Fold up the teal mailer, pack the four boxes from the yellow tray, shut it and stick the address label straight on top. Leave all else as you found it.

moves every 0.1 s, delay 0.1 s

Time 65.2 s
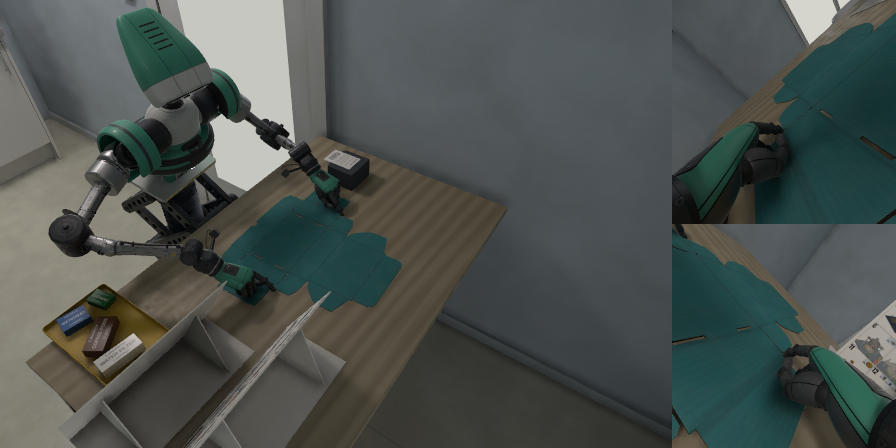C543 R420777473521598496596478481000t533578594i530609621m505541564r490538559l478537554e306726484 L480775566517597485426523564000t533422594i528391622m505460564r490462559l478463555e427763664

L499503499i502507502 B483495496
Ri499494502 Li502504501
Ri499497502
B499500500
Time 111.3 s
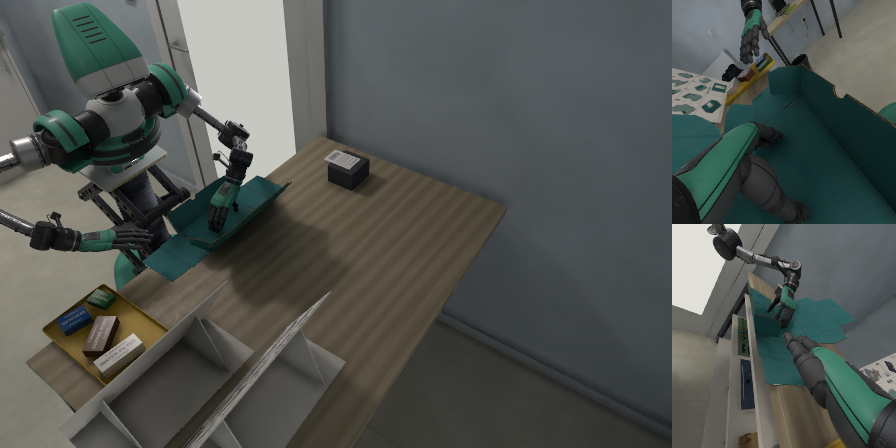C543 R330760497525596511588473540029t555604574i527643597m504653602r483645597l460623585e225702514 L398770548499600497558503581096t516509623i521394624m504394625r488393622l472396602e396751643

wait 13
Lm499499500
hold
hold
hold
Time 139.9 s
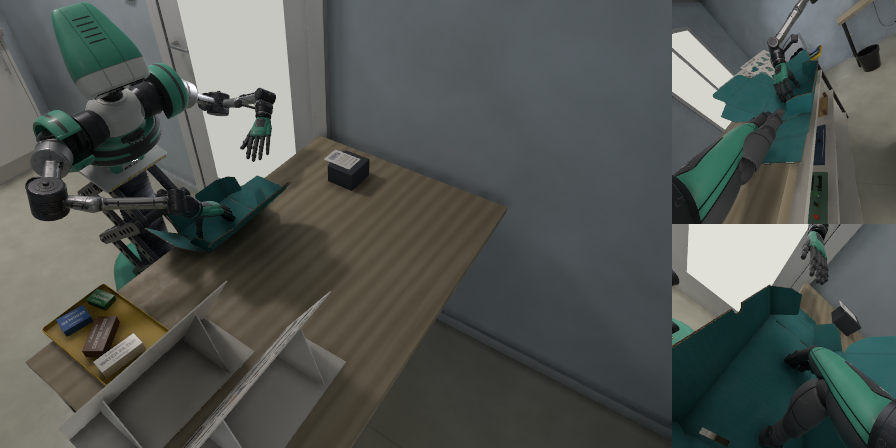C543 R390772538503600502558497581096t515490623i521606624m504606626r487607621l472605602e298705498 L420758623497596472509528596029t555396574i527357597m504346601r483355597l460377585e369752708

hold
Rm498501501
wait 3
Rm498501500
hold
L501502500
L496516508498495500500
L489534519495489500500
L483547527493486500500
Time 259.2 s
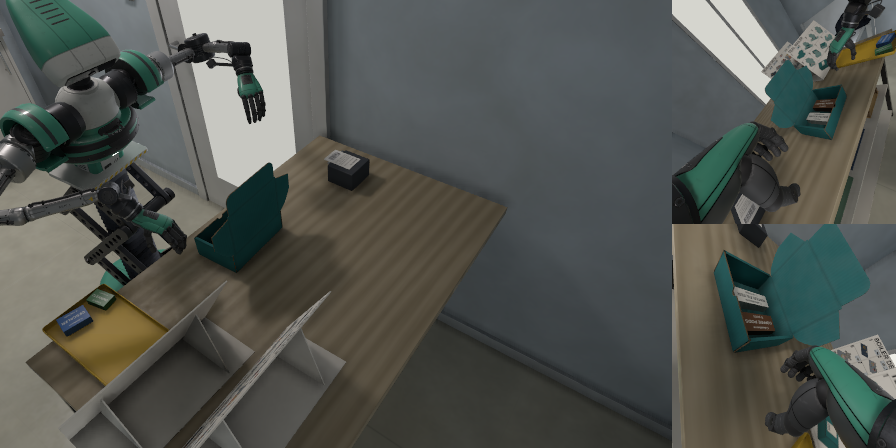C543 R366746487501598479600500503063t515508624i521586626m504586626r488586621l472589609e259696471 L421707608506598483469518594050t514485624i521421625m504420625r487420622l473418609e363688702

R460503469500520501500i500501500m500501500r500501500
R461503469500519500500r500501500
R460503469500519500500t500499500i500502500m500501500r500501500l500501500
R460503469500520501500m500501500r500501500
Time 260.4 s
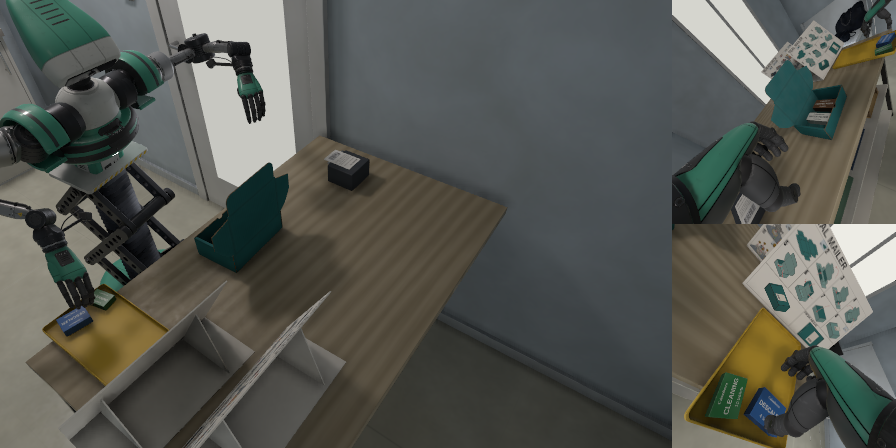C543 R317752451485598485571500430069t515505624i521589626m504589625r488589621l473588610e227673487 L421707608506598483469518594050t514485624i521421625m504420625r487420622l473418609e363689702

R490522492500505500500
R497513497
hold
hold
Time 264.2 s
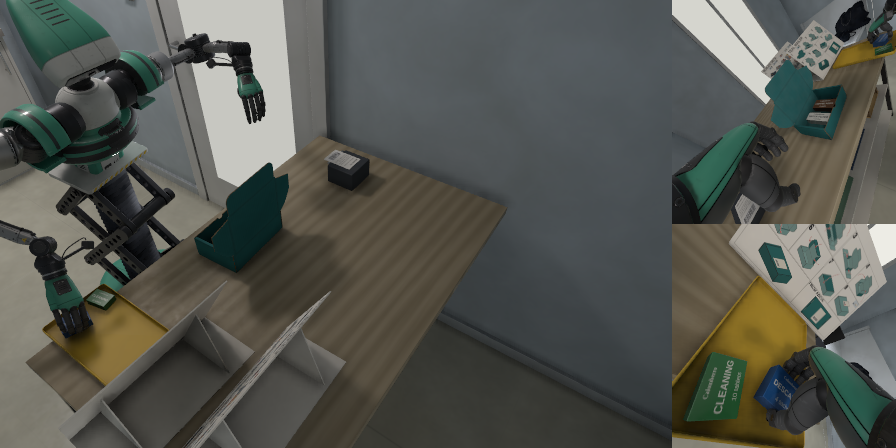C543 R314766444485598486567500426050t516513625i521579625m504578625r487577621l473575609e231677484 L421707608506598483469518594050t514485624i521421625m504420625r487420622l473418609e363689702

R500476500
R500470500e491495508
R501466500
R500468500
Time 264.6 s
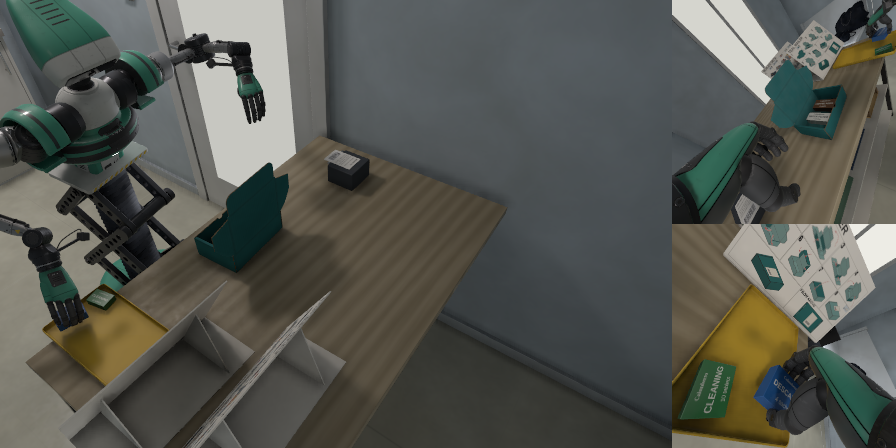C543 R314755444485598486567500426050t516513625i521579625m504578625r487577621l473575609e227675487 L421707608506598483469518594050t514485624i521421625m504420625r487420622l473418609e363688702

R499479500
hold
hold
hold
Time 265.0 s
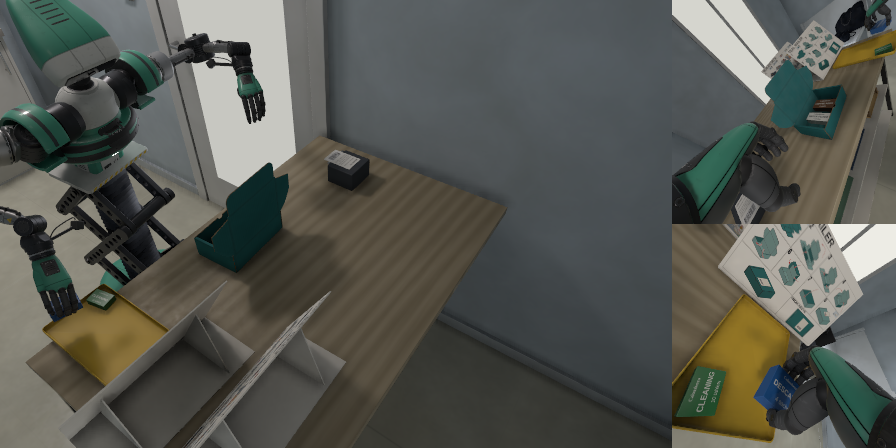C543 R314750445485598486567500426050t516513625i521579625m504578625r487577621l473575609e226673488 L421707608506598483469518594050t514485624i521421625m504420625r487420622l473418609e363688702

Rt499518497i500490499
R502499502500499500500
R514498511500493500500
R526497522500485500500
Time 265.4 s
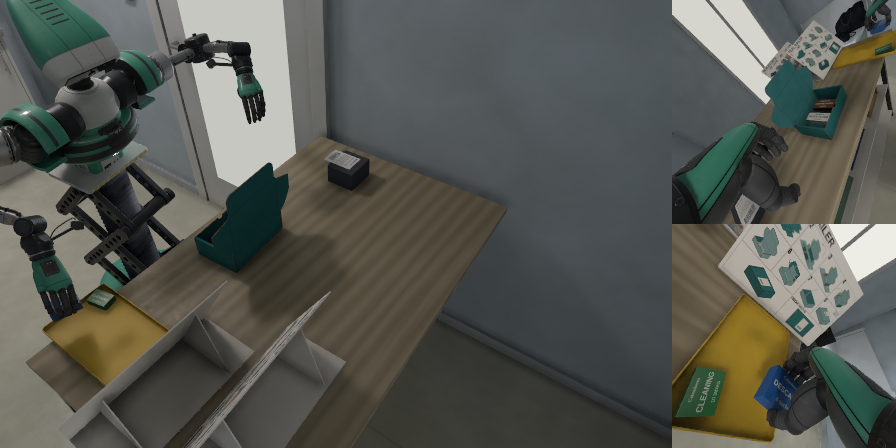C543 R314750445485598486568500427050t515513624i521579626m504578625r487578621l473575609e227674488 L421707608506598483469518594050t514485624i521421625m504420625r487420622l473418609e363688702

R533497527500481500500
R534496528500481500500
R534496528500481500500
R533496528500480500500
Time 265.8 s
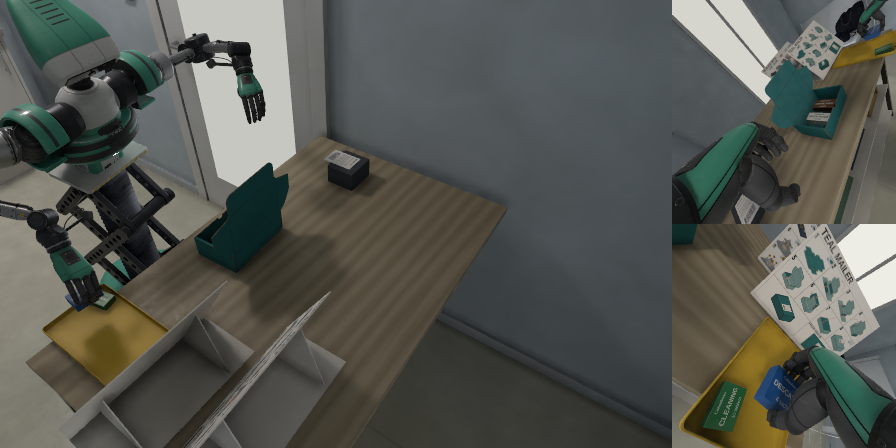C543 R328749455489598483585500447050t515513624i521579626m504578625r487578621l473575609e232677483 L421707608506598483469518594050t514485624i521421625m504420625r487420622l473418609e363688702

R533497527500480500500
R533497527500481500500
R533497527500481500500
R533496527500480500500
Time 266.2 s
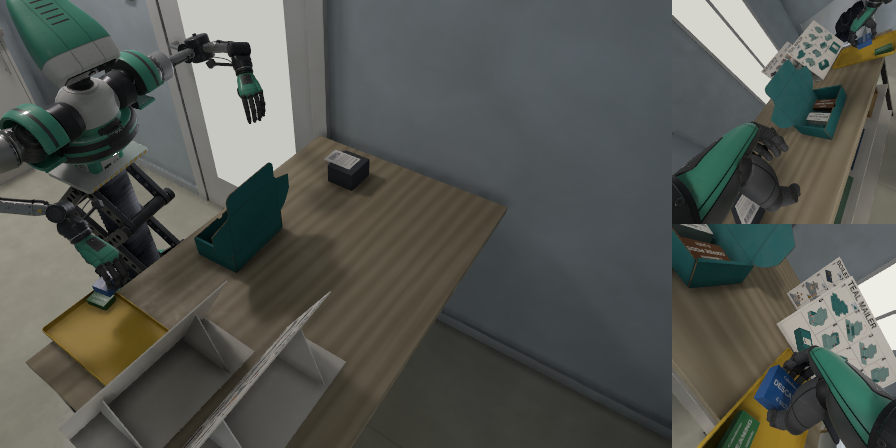C543 R342748466493598480596501472050t515513624i521579626m504578625r487578621l473575609e240683478 L421707608506598483469518594050t514485624i521421625m504420625r487420622l473418609e363688702

R534496527500480499500
R533496527500481499500
R533496527500481500500
R533496527500481500500
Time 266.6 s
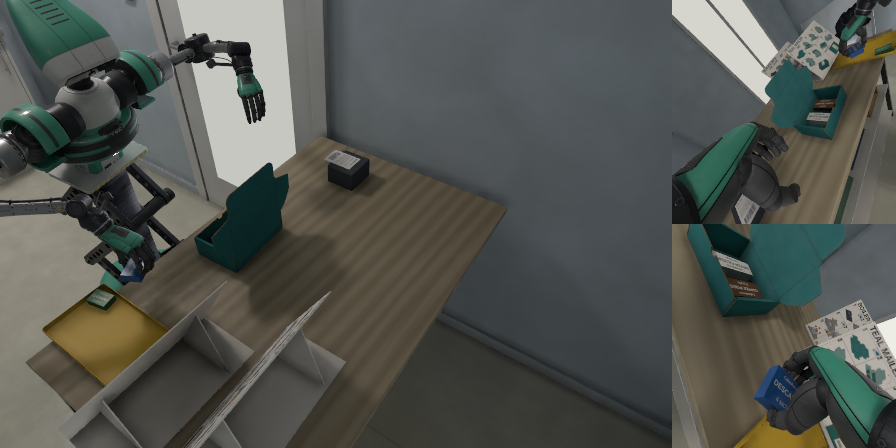C543 R356746477500598479600500500050t515513624i521579626m504578625r487578621l473575609e251691473 L421707608506598483469518594050t514485624i521421625m504420625r487420622l473418609e363688702

R534497527500481499500
R533497527500481499500e534515495
R533496527500480500500
R533495527500480500500
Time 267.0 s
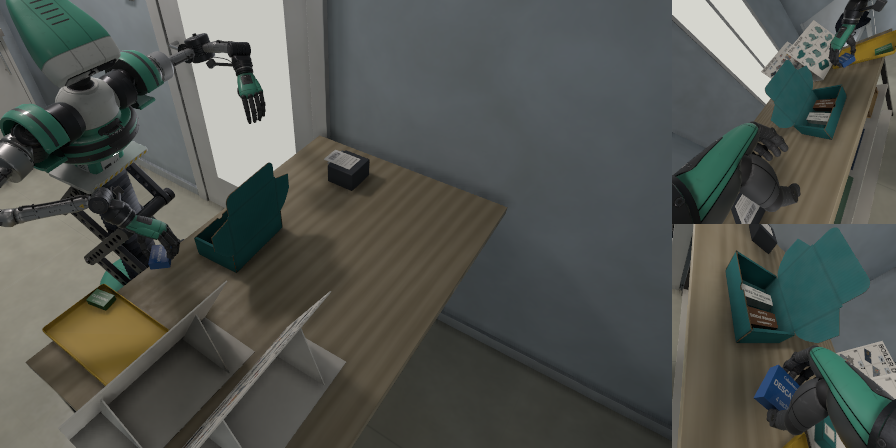C543 R372745489506598480595501531050t515513624i521579626m504578625r487578621l473575609e265698470 L421708608506598483469518594050t514485624i521421625m504420625r487420622l473418609e363689702

R533496527501481500500
R533497527501481499500
R533497527500481499500
R533496526500481500500
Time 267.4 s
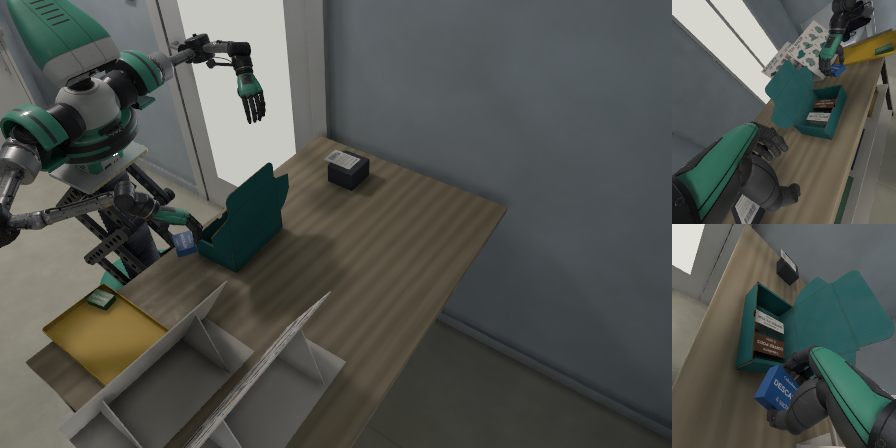C543 R386744500511598483583500555050t515513624i521579626m504578625r487578621l473575609e281704471 L421707608506598483469518594050t514485624i521421625m504420625r487420622l473418609e363689702

R533496526500481500500
R533496527500481499500t501518498m500494499r501499500
R533499527500481499500
R532503525500481500500
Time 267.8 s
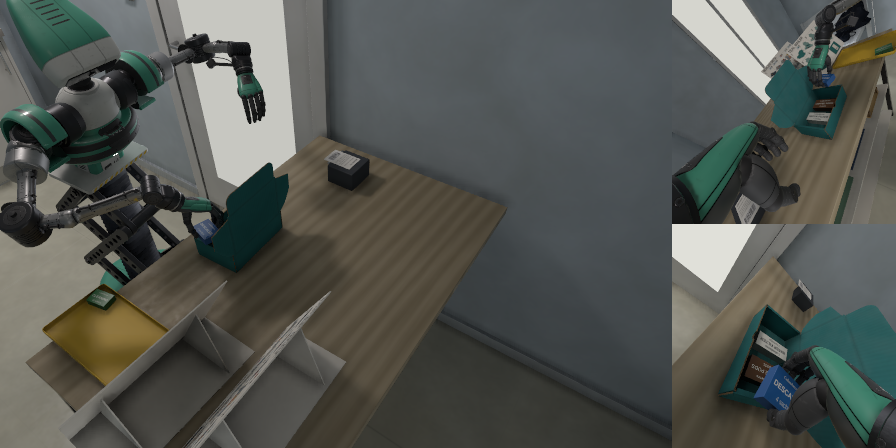C543 R399743509515598486568500574050t515513624i521579626m504578625r488578621l473575609e299707477 L421707608506598483469518594050t514485624i521421625m504420625r487420622l473418609e363689702

R524515519500486500500e529504516
R514527511500492499500
R505534504500497499500
R500534500
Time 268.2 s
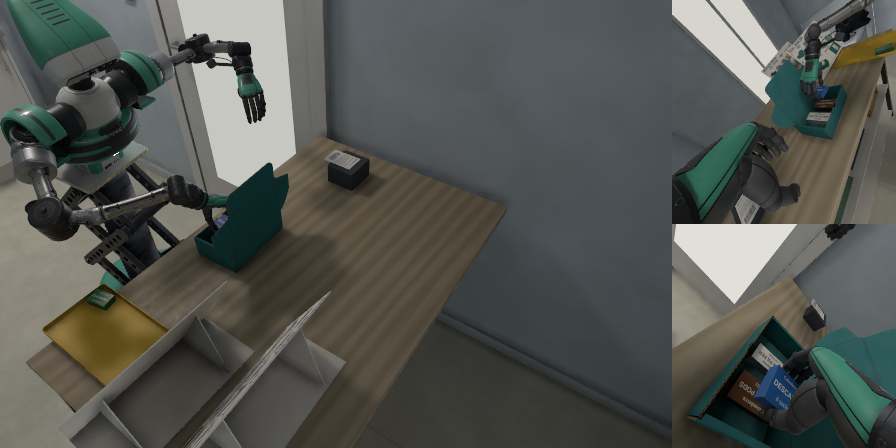C543 R408751516517598489554500584050t515513625i521579626m504578625r488578621l473575609e308710482 L421708608506598483469518594050t514485624i521421625m504420625r487420622l473418609e363689702

R499526500
R500518500
R500512500
R500510500
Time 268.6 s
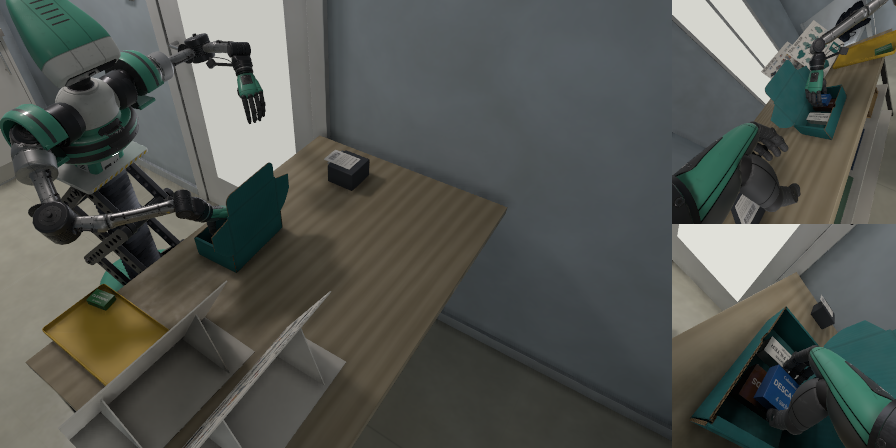C543 R408761516517598489554500584050t515513625i521579626m504578625r488578621l473575609e307714483 L421707608506598483469518594050t514485624i521421625m504420625r487420622l473418609e363689702

hold
R499501500
hold
hold
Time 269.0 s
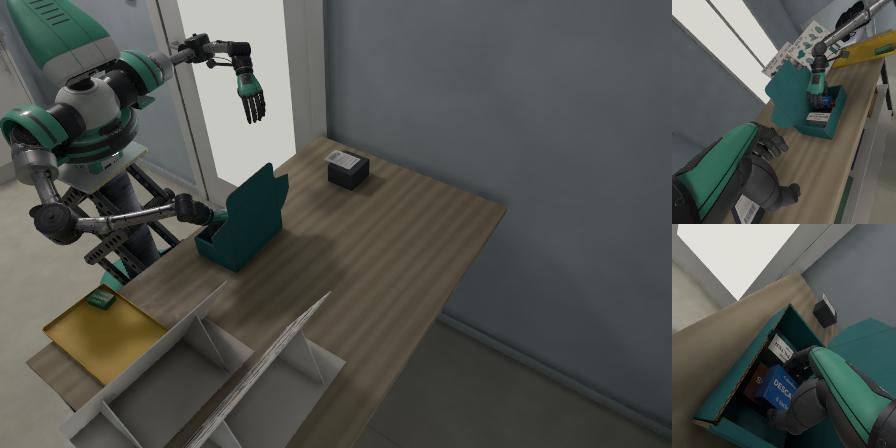C543 R408763516517598489554500584050t515514625i521579626m504578625r488578621l473575609e307714483 L421707608506598483469518594050t514485624i521421625m504420625r487420622l473418609e363689702

R500500500t501513498i500492499m501495499r500499500
Rt500504500i500497500m500498500
Rt500499500i500501500m500501500r500501500l500501500
Rt500499500i500502500r500502500l500502500
Rt500499500i500502500m500502500r500503500l500503500
Rt500498500i500502500m500503500r500503500l500503500
Rt500495500i500505500m500506500r500506500l500507500
Rt500494500i500506500m500507500r500507500l500510500
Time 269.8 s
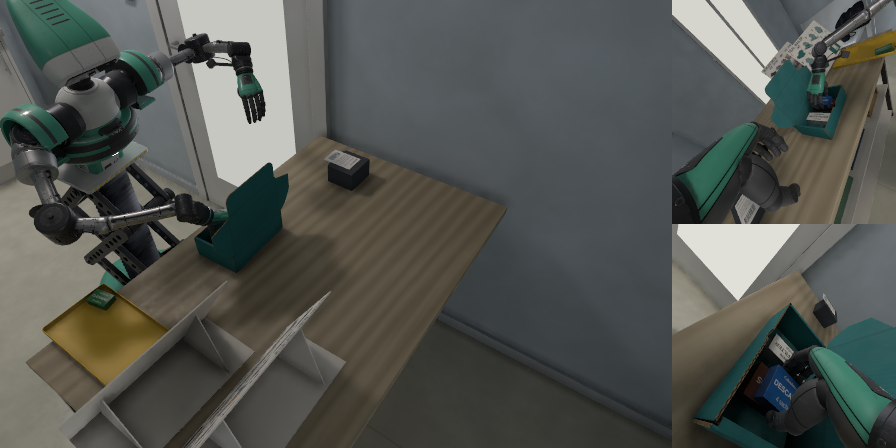C543 R408763516517598489554500584058t515509625i521583626m504583625r488582622l473580609e307715483 L421707608506598483469518594050t514485624i521421625m504420625r487420622l473418609e363689702

Rt500496500
Rt500499500
R500498500
R500491500
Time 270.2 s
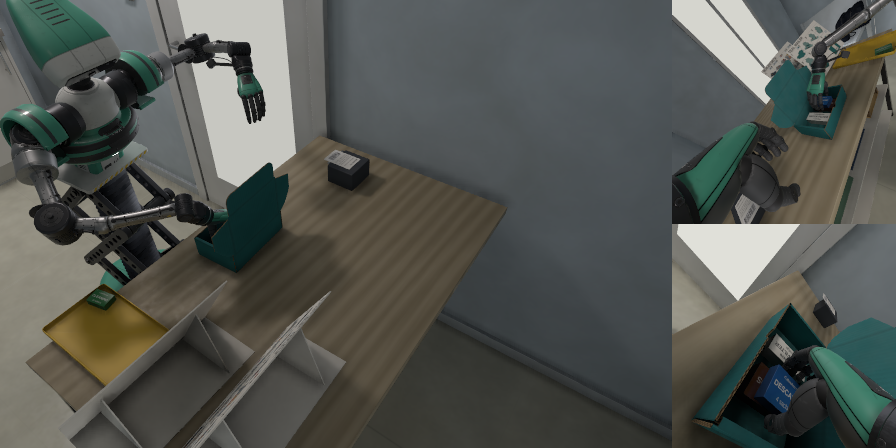C543 R408763516517598489554500584066t515506625i521587626m504587625r488588621l473588609e307714483 L421707608506598483469518594050t514485624i521421625m504420625r487420622l473418609e363689702

R500481500
R500473500
R499469500
R494464497500502500500
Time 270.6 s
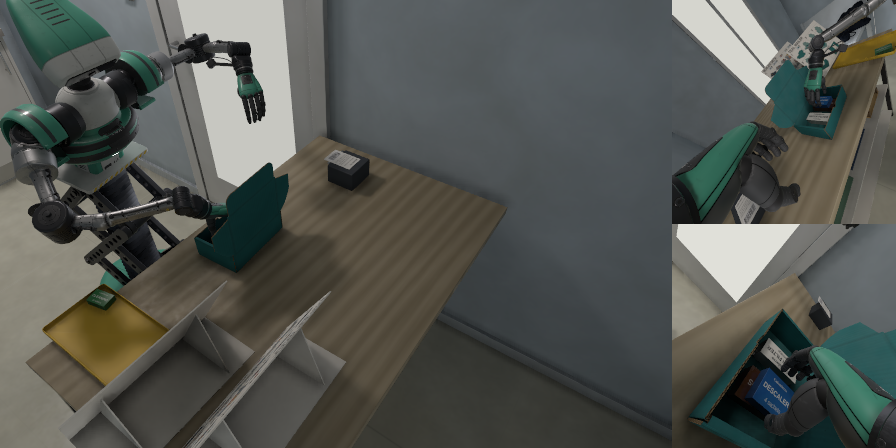C543 R407751516517598489554500584066t515506625i521587626m504587625r488588621l473588609e308711482 L421707608506598483469518594050t514485624i521421625m504420625r487420622l473418609e363689702

R488463493500506500500t500499500i500501500m500501500r500501500l500503500e489483488
R477473486500511500500
R467488480500516500500i500501500m500501500r500502500
R461499476500518500500i500501500l500501500
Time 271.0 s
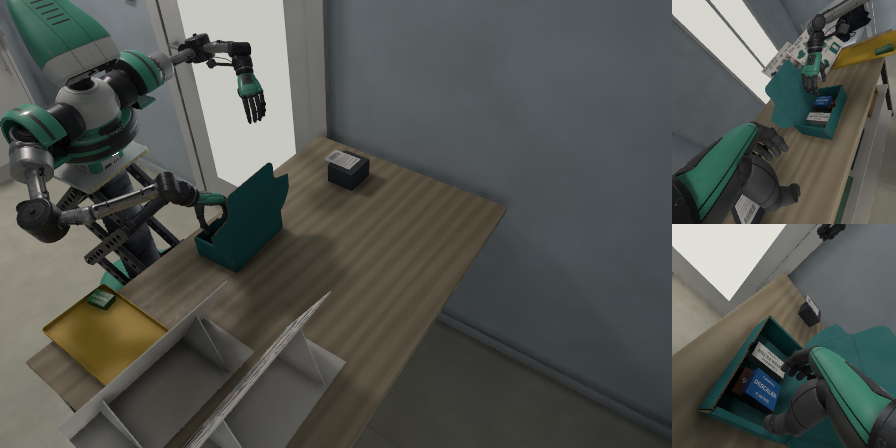C543 R399743511516598486565500576068t515505625i521588626m504588625r488589621l473591609e298706476 L421708608506598483469518594050t514485624i521421625m504420625r487420622l473418609e363689702

R460503476500519500500t500499500i500502500m500501500
R461504476500519501500
R461505476500519501500t500498500m500502500r500501500l500501500
R461504476500518500500
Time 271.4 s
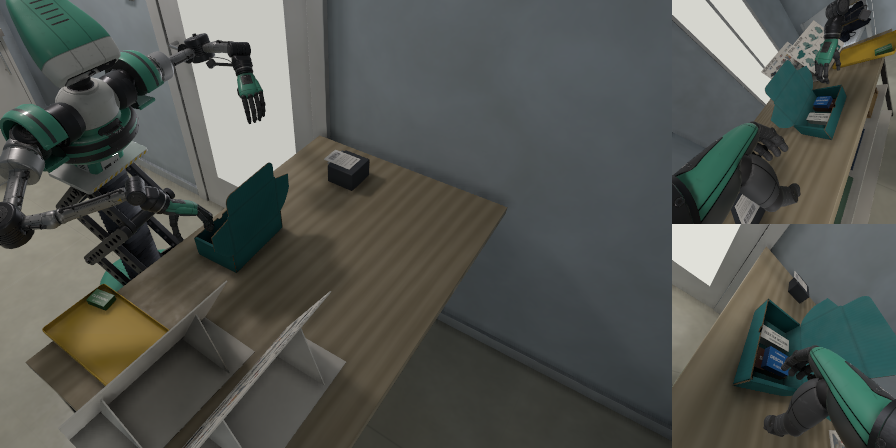C543 R382744501512598483583500555070t515504625i521590626m504589625r488590621l473591608e278703471 L421707608506598483469518594050t514485624i521421625m504420625r487420622l473418609e363689702

R461504476500518500500i500501500r500502500l500502499
R461504476500519501500
R461504476500519501500t500499500i500502500m500501500
R462504476500519500500
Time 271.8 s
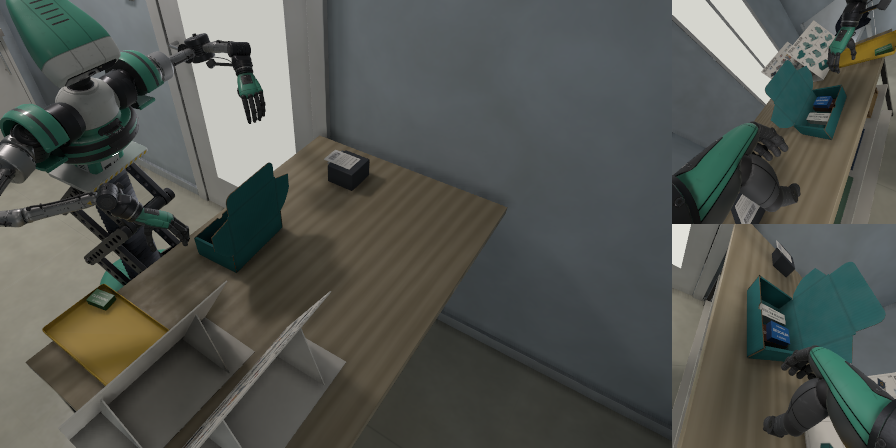C543 R366746492507598480595500532072t515503625i521591626m504591625r488592622l473593608e259696471 L421707608506598483469518594050t514485624i521421625m504420625r487420622l473418609e363689702

R461504475500518500500t500498500m500502500r500501500
R461504475500518501500
R461504475500519501500i500501500r500502500
R462504476500519500500
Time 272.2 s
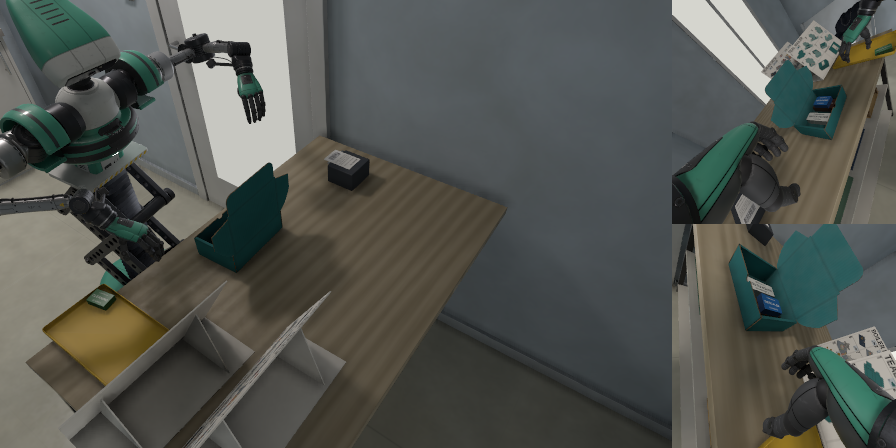C543 R350747482501598479600500505076t515501625i521592626m504592625r488593622l473593607e243685476 L421707608506598483469518594050t514485624i521421625m504420625r487420622l473418609e363689702

R461505476500519500500t500499500i500502500m500501500l500501500e468478518
R461504476500519501500
R461504475500519501500t500498500m500502500r500501500l500502499
R462507476500518501500
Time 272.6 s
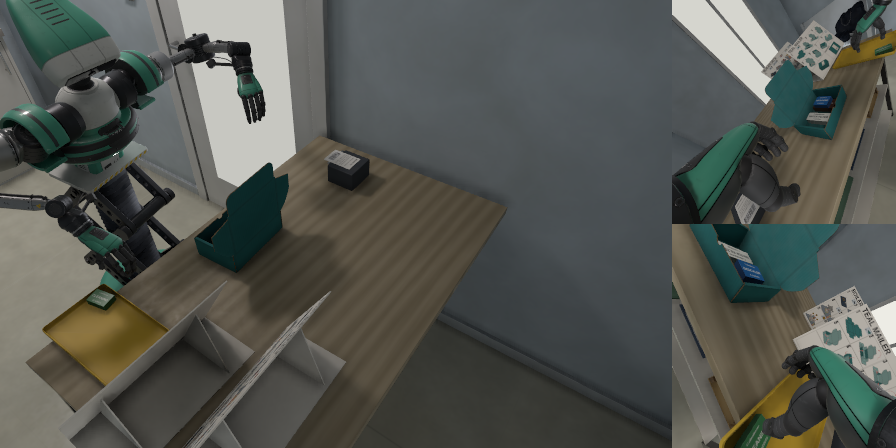C543 R333749472495598480598500478078t515500625i521594626m504593625r488594622l473594607e231676484 L421707608506598483469518594050t514485624i521421625m504420625r487420622l473418609e363688702

R465511478500516500500
R475519484500512500500
R485524490500507500500l499503499
R494518496500503501500
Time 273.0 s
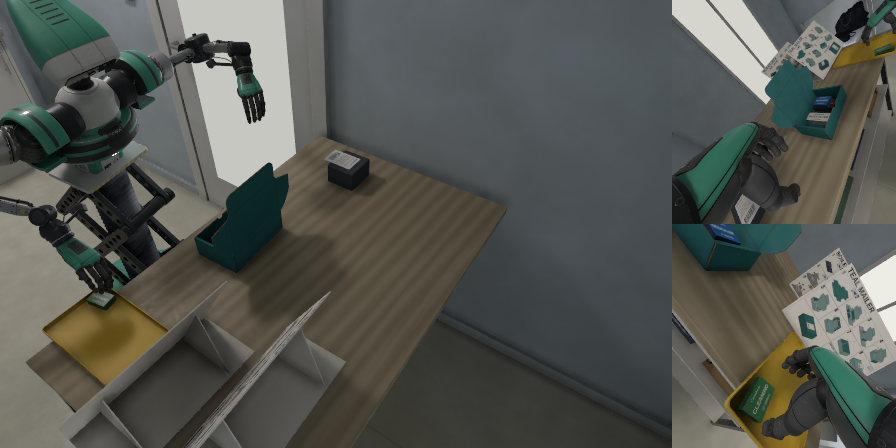C543 R322756465492598481592500461080t515499625i521594626m504594625r488594622l473593608e226673488 L421707608506598483469518594050t514485624i521421625m504420625r487420622l473418609e363689702

hold
R500500500
hold
hold
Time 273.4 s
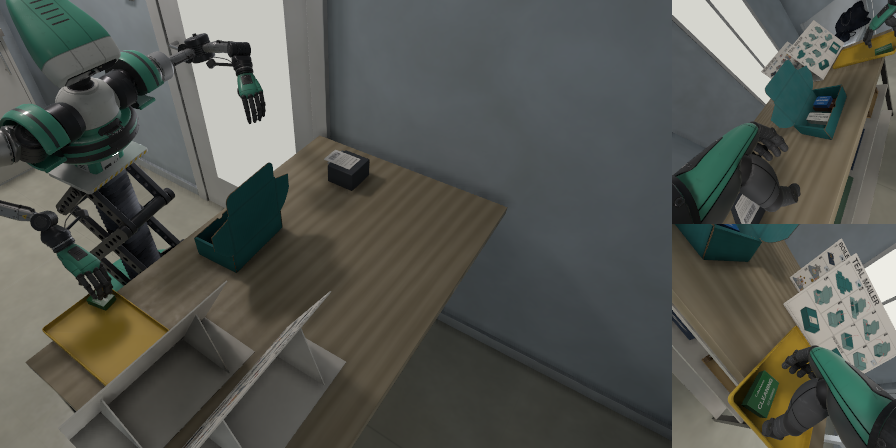C543 R322758465491598481592500461080t515499625i521594626m504594625r488594622l472596607e227673488 L421707608506598483469518594050t514485624i521421625m504420625r487420622l473418609e363688702

hold
R502509498
R504517497
R503520497
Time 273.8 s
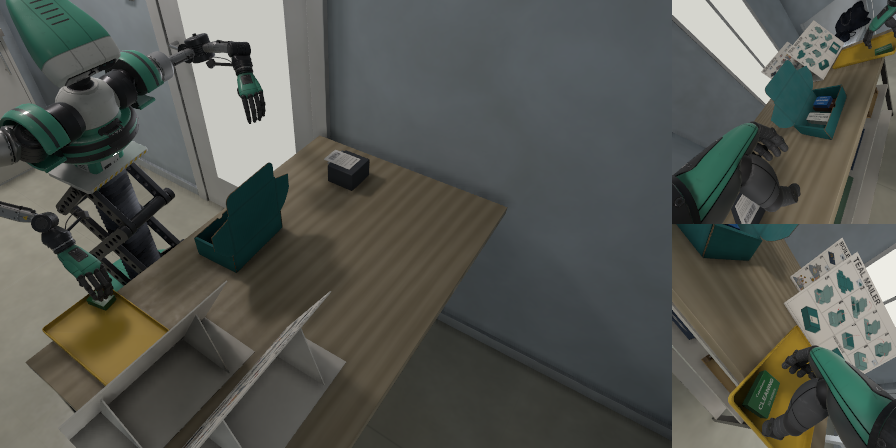C543 R323762464491598481592501461080t515499625i521594626m504594625r488594622l472596607e228675486 L421707608506598483469518594050t514485624i521421625m504420625r487420622l473418609e363688702

R501517498
R501513499
R503510499
R505505497
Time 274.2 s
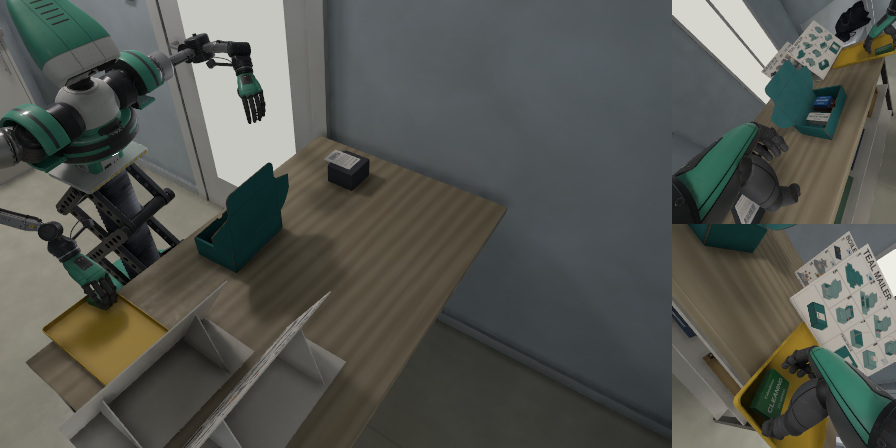C543 R324767464491598481592501461080t515499625i521594626m504594625r488594622l472596607e231678484 L421707608506598483469518594050t514485624i521421625m504420625r487420622l473418609e363688702

R507502496
R507502495
R506504495
R505506496
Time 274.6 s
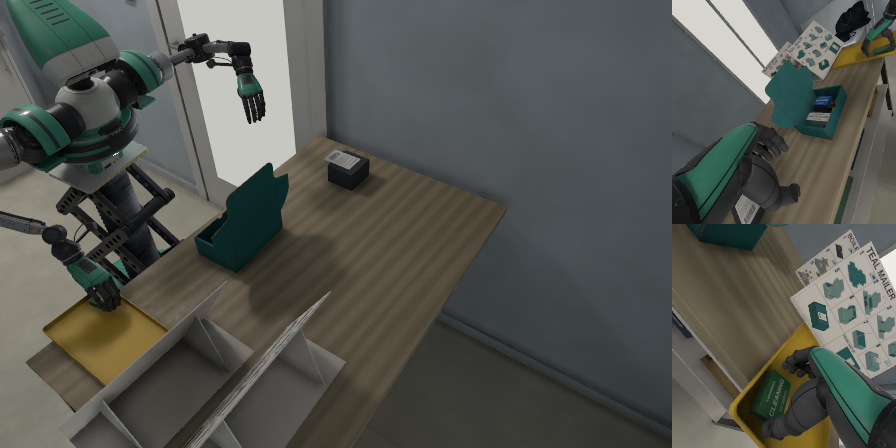C543 R326769462491598481592501461080t515499625i521594626m504594625r488594622l472596607e233680482 L421707608506598483469518594050t514485624i521421625m504420625r487420622l473418609e363688702

R504506497
R503504499
hold
R500500500
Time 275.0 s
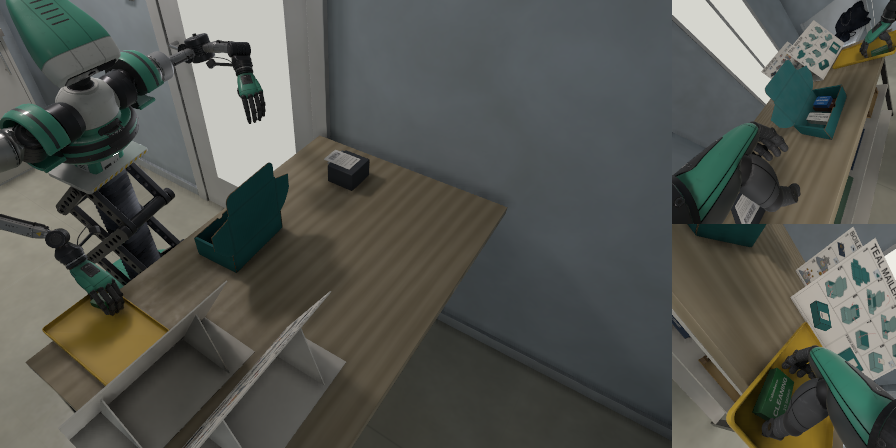C543 R327770461491598481592501461080t515499625i521594626m504594625r488594622l472596607e234681481 L421707608506598483469518594050t514485624i521421625m504420625r487420622l473418609e363688702

Rt500502500i500499500m500497500r500497500l500498501
Rt500507500i500493500m500492500r500492500l500493502
Rt500511500i500490500m500488500r500488500l500489502
Rt500510500i500490500m500488500r500489500
Rt500509500i500496500m500495500r500495500l500494500
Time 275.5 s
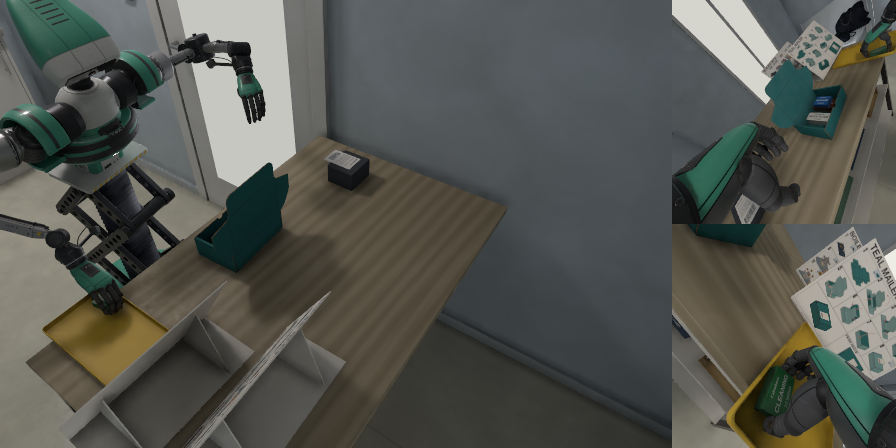C543 R327770461491598481592501461062t515507625i521584626m504584626r488583622l473585609e234681481 L421707608506598483469518594050t514485624i521421625m504420625r487420622l473418609e363688702

Rt500497500i500501500m500501500r500497500
Rt500505500i500498500m500498500r500498500l500497500
Rt500512499i499494499m500495499
Rt500518499i499491499m501494499
hold
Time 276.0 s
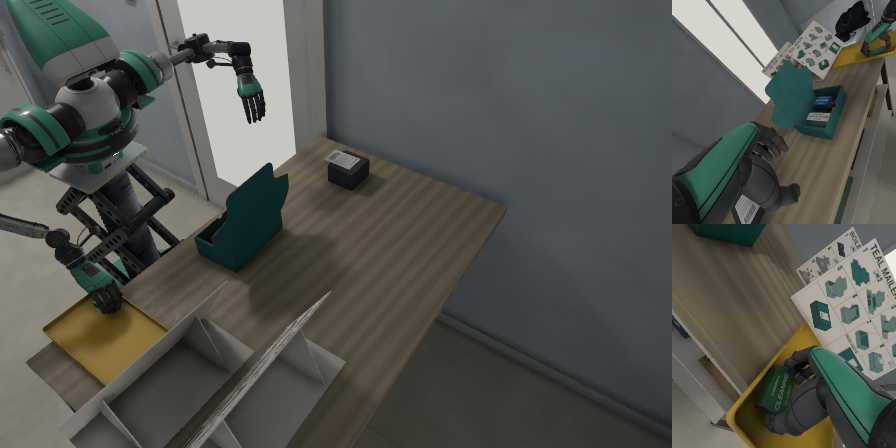C543 R327770461491598481592500461060t515508625i521583625m504584626r488579622l473581609e234681481 L421707608506598483469518594050t514485624i521421625m504420625r487420622l473418609e363689702

Rt500518499i500490500m501492499r500497500l500498500
hold
hold
R500494500t501517498i500490499
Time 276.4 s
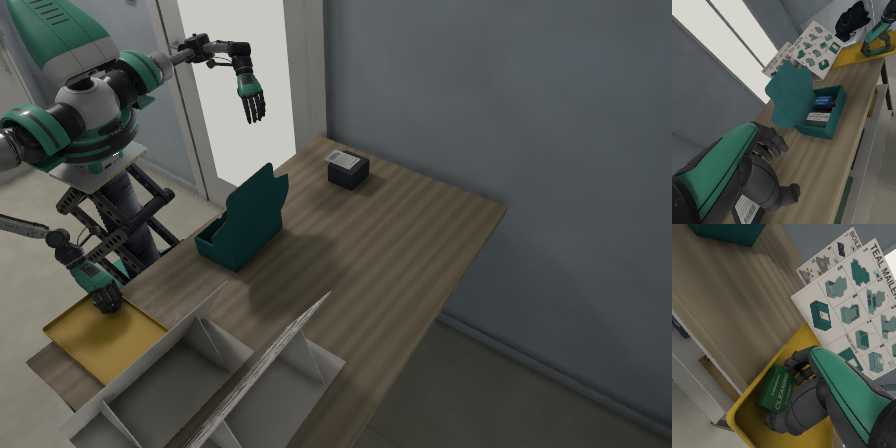C543 R327770461491598481592500461060t515509625i521583626m504584626r488577622l473579609e234681481 L421707608506598483469518594050t514485624i521421625m504420625r487420622l473418609e363688702

R500488500
R500484500
R500483501
R500476501
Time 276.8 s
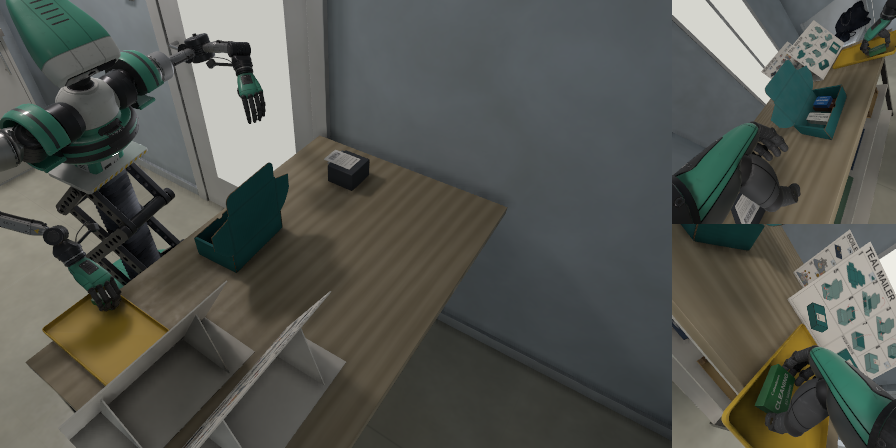C543 R327766461491598481592500461060t515509624i522583626m504584626r488577622l473579609e233679482 L421707608506598483469518594050t514485624i521421625m504420625r487420622l473418609e363689702

R499470500
R499467500e489493509
R500469500
R501479500
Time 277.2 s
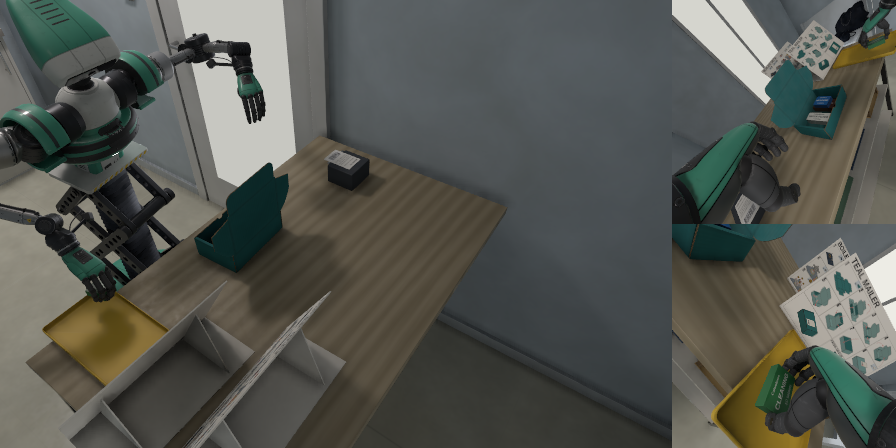C543 R327754461491598481592500461060t515509624i522583625m504584626r488577622l473579609e229676485 L421707608506598483469518594050t514485624i521421625m504420625r487420622l473418609e363689702

hold
R500499500
hold
R502500502
